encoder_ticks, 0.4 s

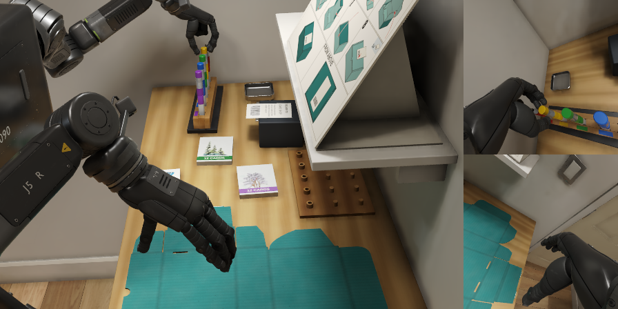R joints 90 60 -78 133 61 -87 72, 406 -199 262, 0 0 -100, 100 0 0, 96, tips 15 -12 123, 21 106 124, 4 106 125, -13 107 122, -28 104 102. L joints -31 50 66 96 52 -78 8, 233 712 167, 0 0 -100, -75 -66 0, 23, tips 15 -28 124, 24 -65 125, 6 -66 125, -10 -40 66, -21 -39 60. Torso joints 312. Base. Camera 598 -794 807, -17 83 -54, 99 17 -5
3068,2731,1162,3565,2742,1060,2868,96,15,-12,123,21,106,124,4,106,125,-13,107,122,-28,104,102,1698,2621,2793,3144,2636,1156,2136,23,15,-28,124,24,-65,125,6,-66,125,-10,-40,66,-21,-39,60,312,0,0,2048

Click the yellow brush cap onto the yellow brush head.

3068,2730,1162,3565,2742,1060,2869,96,15,-12,123,21,106,124,4,106,125,-13,107,122,-28,104,102,1698,2640,2816,3149,2645,1124,2140,19,15,-32,124,24,-63,125,6,-63,125,-10,-40,66,-21,-40,59,312,0,0,2048
